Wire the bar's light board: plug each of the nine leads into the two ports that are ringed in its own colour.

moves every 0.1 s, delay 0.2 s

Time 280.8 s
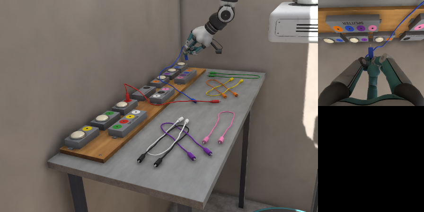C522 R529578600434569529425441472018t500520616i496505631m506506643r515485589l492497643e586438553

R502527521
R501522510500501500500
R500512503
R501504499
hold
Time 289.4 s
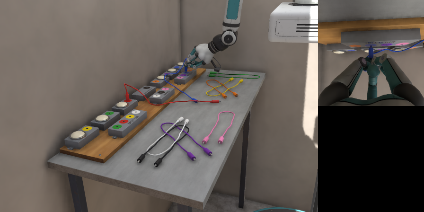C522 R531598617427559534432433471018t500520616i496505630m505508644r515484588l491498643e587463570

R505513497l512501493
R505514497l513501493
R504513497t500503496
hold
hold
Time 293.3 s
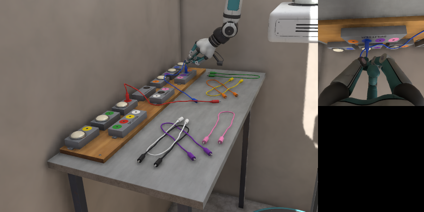C522 R534590611430566528428437470021t500520614i495505630m508511647r515484587l486495647e589452565

R501489450501467488500
R500492453503467487500t500505492
R498495456504467487500
R497497458505467487500
R497498459506467488500
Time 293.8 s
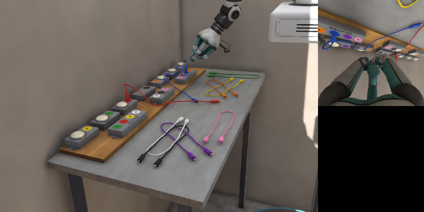C522 R536582584439579493442450435022t500521614i496505631m508511647r515484588l486495647e590437554

R496498461507467489500t500505493
R496500461508467490500
R495500462509468490500
R496501465508471492500
R496501468506475494500t500505492
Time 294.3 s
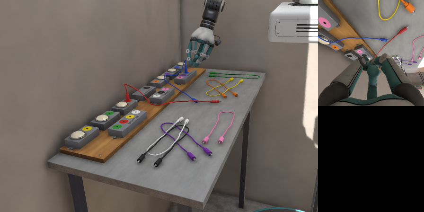C522 R535581562468592476482469407021t500520615i495505630m508511647r515484587l486495647e581432543

R498501472504481495500
R498501478502488497500
R499501488500494499500t500505493
R500500496
R501499500500500500500t500505493
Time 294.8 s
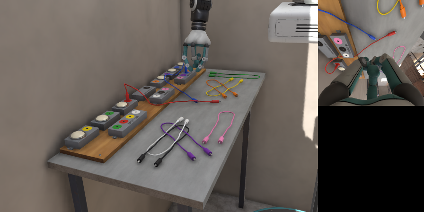C522 R533582546488597477518479404021t500520614i495505630m508511647r515484588l486495647e573429532

hold
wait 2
Rt500505493
R502500501t500505492
hold
Rt500505493
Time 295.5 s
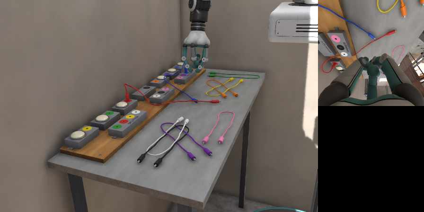C522 R532582545489597476520479404021t500520614i496505631m508511647r515484588l486495647e572429532

hold
Rt500506494
hold
hold
Rt500505492
Rt500505492
Rt500505492
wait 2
R500500501502506502500t500505493
R499501503504514504500
R499502503508520504500
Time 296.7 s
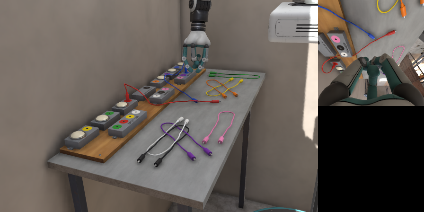C522 R533583545489597477519479404022t500521614i495505630m508511647r515484587l486495647e573430532

R498502503511524504500
R498503503514526502500t500505492
R497503503516526499500
R497502503514520498500
R498501501510513498500t500505493
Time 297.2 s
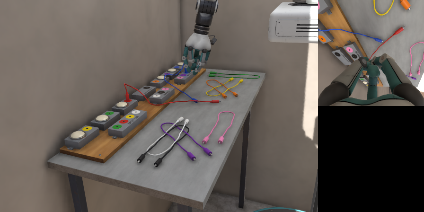C522 R531584548479598502480498402022t500521614i495505631m508511647r515484588l486495647e572427528

R500501501506508497500
R501500501505507497500t500505494
R501500501505507497500
R500501501505507497500
R499502502506508497500
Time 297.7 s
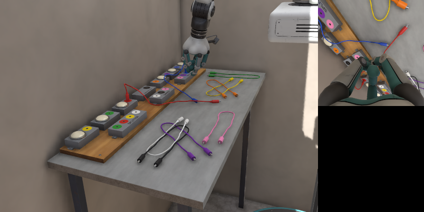C522 R530585549486597521460514409022t500520615i495505630m508511647r515484587l486495647e567428521

R498502504508514495500t500505492
R496503505511521492500
R496504504510525490500
R496505503508529489500t500505493
R497504504505531490500
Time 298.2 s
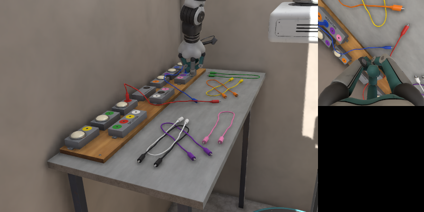C522 R529587551504593537441532426022t500521614i495505630m508511647r515484587l486495647e561432516

R498504505502532491500t500505493
R499504505498533492500
R498505505494533493500
R498505506491532494500
R499505506489532495500t500505493
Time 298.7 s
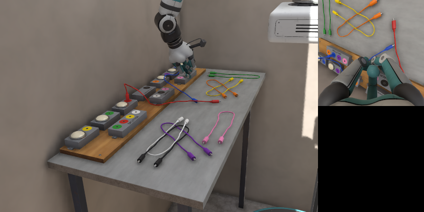C522 R528589553540588527417547470022t500521614i495505630m508511647r515484587l486495647e550444518

R499505506487531496500t500505492
R499505506485530497500
R499505507483529499500t500505493
R499506507482528500500
R500507506482526500500t500505494
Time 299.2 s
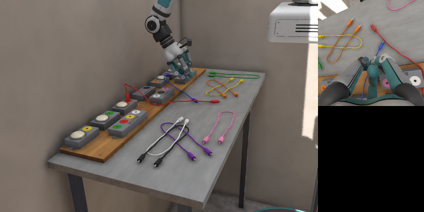C522 R527592555550584480415552507022t500521613i495505630m508511647r515484587l486495647e549457533

R500508505483522501500
R500511505487516501500
R500515504492510501500
R501512501496505501500t500505492
R501505500
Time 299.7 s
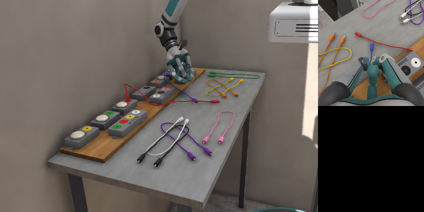C522 R526597557534573440421556524022t500521614i496505631m508511647r515484588l486495647e554472549

hold
Rt500505493
hold
Rt500505494
Rt500505493
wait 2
Rt500505493
Rt500505492
hold
R503503496500501500500t500505493
R506507491501502501500
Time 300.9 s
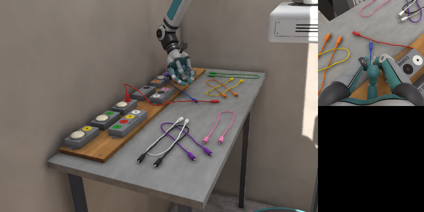C522 R525599557531572438421556525022t500521613i495505630m508511647r515484587l486495647e554476551

R508513487501503502500t500505494
R509516484501503502500
R510520483500502500500
R509522484499500498500
R506520490t500505492
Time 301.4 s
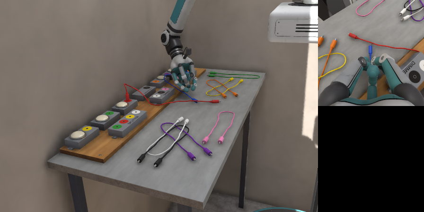C522 R528605551528573438421554529022t500521614i495505630m508511647r515484587l486495647e554475551

R503514496
R501508499
R501505500t500505493
R500503500
Rt500505493m500503500l499502500
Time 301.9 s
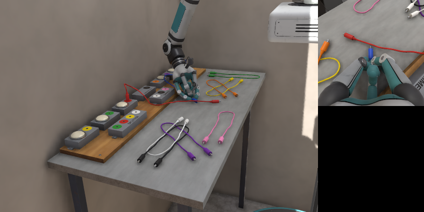C522 R530613547529572437422556528021t500521614i495505630m508510647r515484587l487495646e553482551

Rt500505493m499505501l498504501
Rm498508501l496506501
Rt500505492m497510502l495508502
Rm496511503l493509502
Rt500505493m496511504l492510503
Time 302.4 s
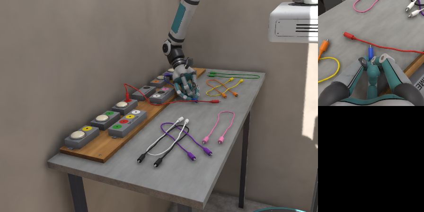C522 R530614548529572437422556528021t500521614i495505631m509510645r515484587l488494646e553483551

hold
R501503500t500505494m500500501l499500500
R501504500m501500500l498500499
Rm501501501l497500499
Rm500504502l495503500
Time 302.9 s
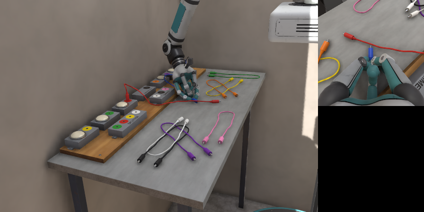C522 R530614548529572437422556528021t500521615i495505630m508510646r515484587l488494647e553482551

Rt500505492m499508503l493506501
Rm499512504l492508503
Rm498515504l492509503
hold
Rt500504497i489500488m489487490l516505490
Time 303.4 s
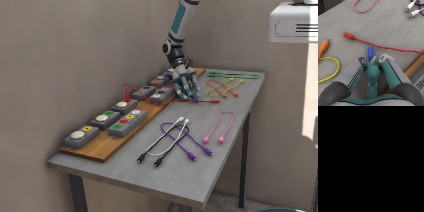C522 R530614548529572437422556528021t500521614i495505630m509509646r515484587l487495645e553483551

Ri489500488
Rm491489492l512503492
Rm493494494l509505493
Rt500504495i489500488m492496495l509507493
hold
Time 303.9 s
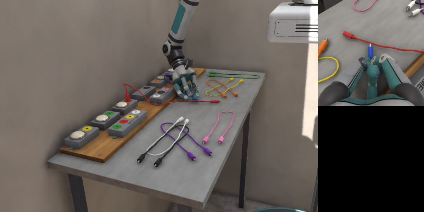C522 R530615548529572437422556528018t500521615i495505631m506505643r515484588l492496643e553483551

hold
hold
hold
hold
R501497500
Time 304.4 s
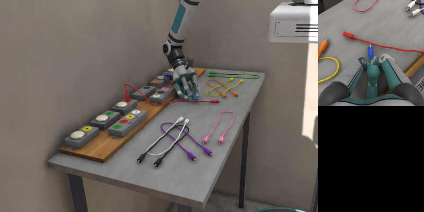C522 R530614548529572437422556528018t500521615i495505630m506506644r515484587l492497643e553483551

R501492500
R500480503501500501500
R500467508503499502500
R500456518511497504500
R499452528519493506500
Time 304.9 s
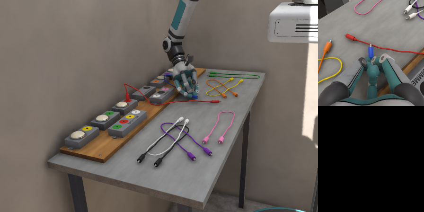C522 R530609549529573438422555529018t500521614i495505630m506506644r515484587l492497643e553479551

R497455535525489508500
R497463538528487509500
R498470541529486511500
R498474544528486513500
R498477547527486515500
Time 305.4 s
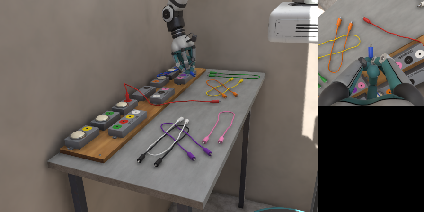C522 R529588566524594476410531532018t500521615i495506630m506506644r515484587l492497643e560450543

R497480550526485516500
R497483554524485519500
R497486554521486520500
R499491538514490515500
R500496519507494508500
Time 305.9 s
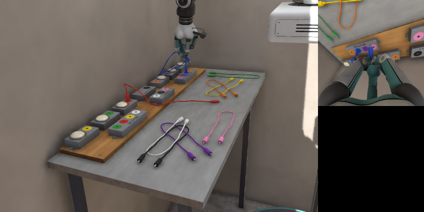C522 R526577594494597524401491512018t500521614i495506630m506506644r515484587l492497643e571434537

R500498511503497504500
R500499510502498504500
R500499510502498504500
R501499509502498504500
R501498509502498504500
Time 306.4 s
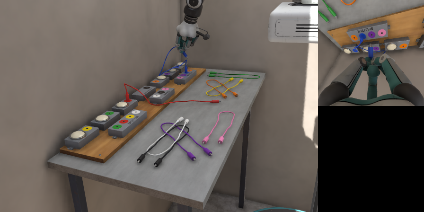C522 R525576604479592533403477502018t500521615i495505630m506506644r515484587l492497643e576433541

R501498509502498503500
R501498510503498503500
R500498510503498504500
R500499508502498504500
R500499508501498504500
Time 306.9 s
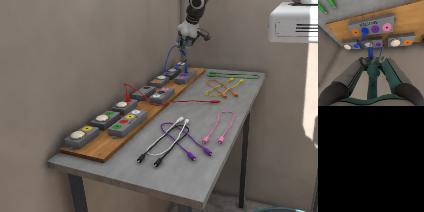C522 R525575609472589536404471497018t500521615i495506630m506506644r515484587l492497643e578434543

R500498509501498504500
R499500525503494510500
R497503547505489518500
R498511559506486521500
R498518560506486521500
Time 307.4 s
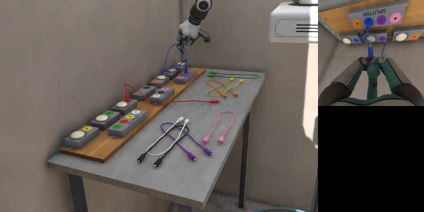C522 R523575618458583538409460489019t500521615i495506630m506506644r515484587l492497643e580436547

R498526550504489516500
R497532536503493510500
R497531522
R498527511
R500516504
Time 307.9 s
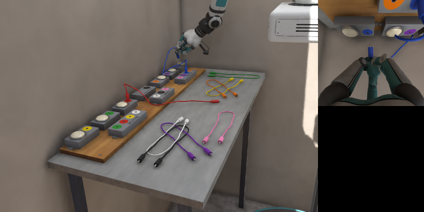C522 R521588644431565532427439469019t500521615i495506630m506506644r515484587l492497643e586461568

R501506500
hold
R500499499500500500500
hold
hold
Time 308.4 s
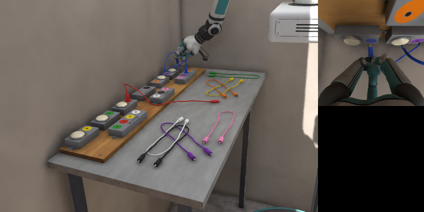C522 R521594646431565532427439469019t500521614i495506630m506506644r515484587l492497643e586469572

hold
hold
hold
R500498498
hold
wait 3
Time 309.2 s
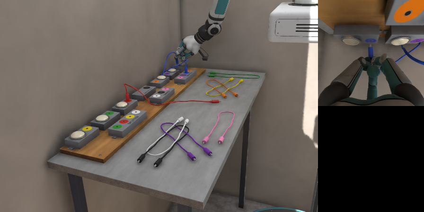C522 R520594646431565532427439469019t500521615i495506630m506506644r515484587l492497643e586469571

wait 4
R501499498500500501500
R501500498500500502500
R502502499500501504500
R501502499501501505500
R501503499501501506500
R501502498501501506500
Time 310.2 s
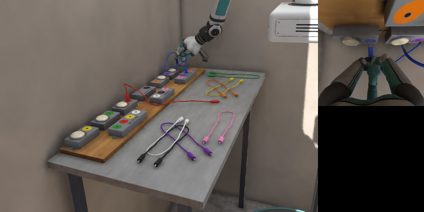C522 R521594646429562533430436470019t500521614i495506630m506506644r515484587l492497643e586470572

R502502498501501505500
R502501498501501504500
R501501499
R501502499
R501503499
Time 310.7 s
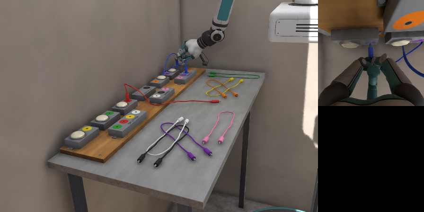C522 R521596645424555535435430470019t500521615i495506630m506506644r515484587l492497643e587474573

R501503499
R502503498
hold
R501502498500500500500
hold
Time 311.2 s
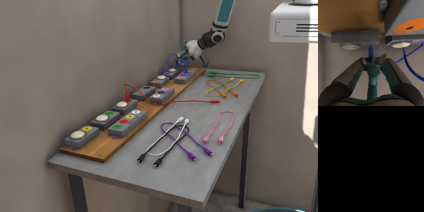C522 R521597646424555535435430469019t500521614i495506630m505508644r515484587l491499643e588475574

hold
hold
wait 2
R501500498
R500499498
R500497499
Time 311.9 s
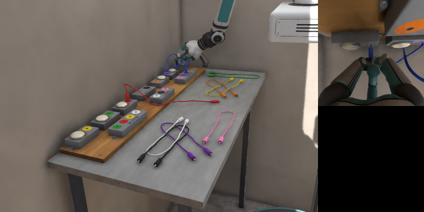C522 R521597646424555535436430469019t500521614i495506630m505508644r515484587l491499643e588476574

R500496499
R500495499
R500495499
R499496500
R498498500
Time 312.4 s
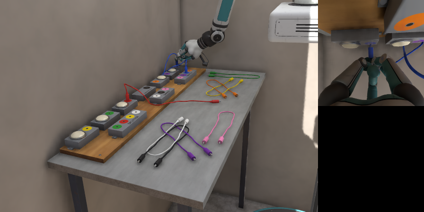C522 R521596646424555535435430469019t500521615i495506630m505507644r515484587l491498643e588475574

R499499500
R500501499
R501502499
R501503499
R501503499
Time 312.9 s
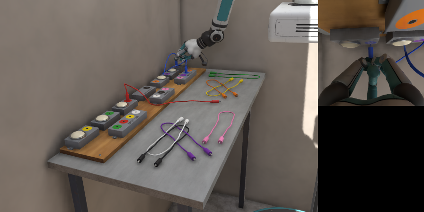C522 R520596646424555535435430469019t500521614i495506630m506507644r515484587l491498643e587475574

R501503498
hold
R501501499
hold
hold
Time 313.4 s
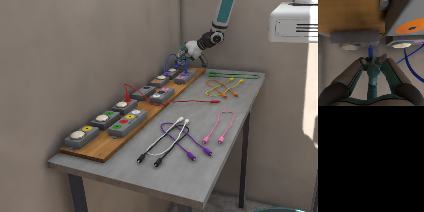C522 R520597646424555535435430469019t500521615i495506630m505508644r515484587l491498643e587476574

hold
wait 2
R500499498
R500497499
R500496499
R500495499
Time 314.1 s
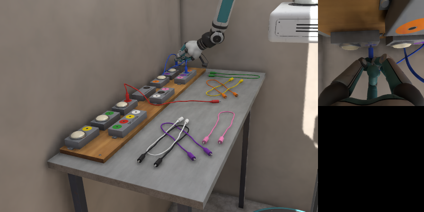C522 R520597646424555535435430469019t500521614i495506630m505508644r515484587l491498643e587476574

R500494499
R501494499
R503496497
R506498497
R505500497
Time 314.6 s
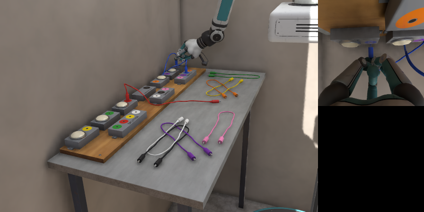C522 R520595646424555535435430469019t500521614i495506630m506507644r515484587l492498643e587474574

R502501499
R500502499
R501503499
R502503498
R502503498
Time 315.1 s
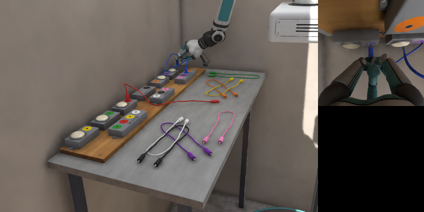C522 R522596646424555535435430469019t500521615i495506630m506507644r515484587l492498643e588475574

hold
hold
hold
hold
hold
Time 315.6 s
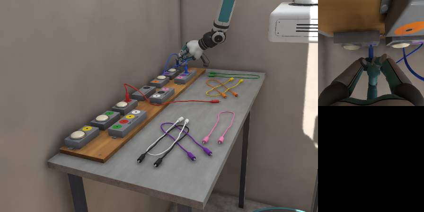C522 R522597646424555535435430469019t500521614i495506630m505508644r515484587l491499643e588475574

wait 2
R500500498
R500499498
R500497498
R500496498
R500495499
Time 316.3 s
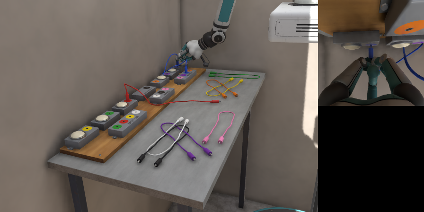C522 R522597646424555535435430469019t500521615i495506630m505508644r515483586l491498643e588475574

R499494500
R496496501
R493498502
R494500502
R498501500
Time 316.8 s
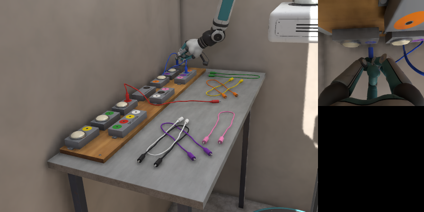C522 R521595646424555535435430469019t500521614i495506630m505507644r515484587l491498643e588474574

R501502499
R501503498
R501503498
R501503498
hold
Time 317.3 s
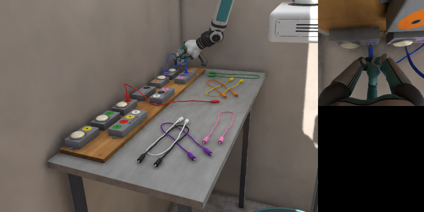C522 R519597647424555535435430469019t500521615i495506630m505507644r515483586l491498643e587476574

hold
hold
hold
hold
R501501498
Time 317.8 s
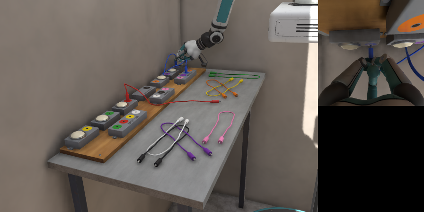C522 R519597647424555535435430469019t500521614i495506630m504508644r515484587l491499643e587476574

hold
hold
hold
R500500498
R500498498
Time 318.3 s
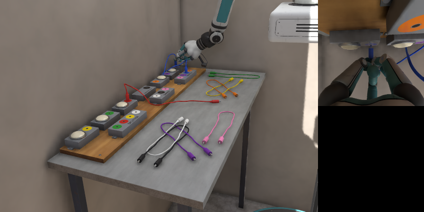C522 R520597647424555535435430469019t500521614i495506630m504508644r515484587l491499643e587476574

R500497499
R500495499
R500494499
R501495498
R506497496t500503496i489499488l510505493
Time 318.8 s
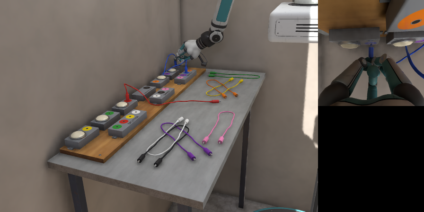C522 R519596647424555535435430469018t500521615i495506630m504506643r515484586l492498642e587476574

R511498494
R509499495
Rt500503496
R500499499t500503496
R500499499t500502498i494497497m500499502l503501500
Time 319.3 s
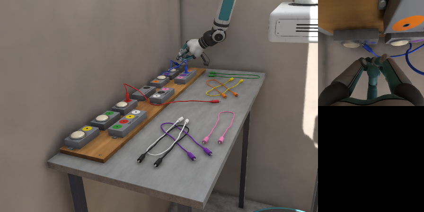C522 R522595645424555535435430469018t500521613i495506629m503506643r515484587l494498642e588473574

Ri492498493m505505504l493497505
Rt500503498
hold
Rt500503498
Rt500503497
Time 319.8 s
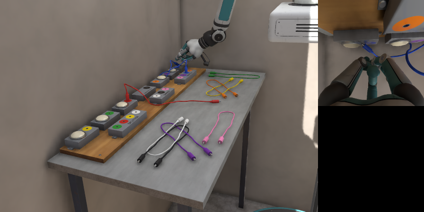C522 R522595645424555535435430469021t500521616i495505631m507510646r515483586l488496646e588474574

hold
Rt500503495
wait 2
R501496498497507500500
R502493498493514500500t500503497
R502490497489522501500
R502490498486527501500
R502491497484530502500t500503497
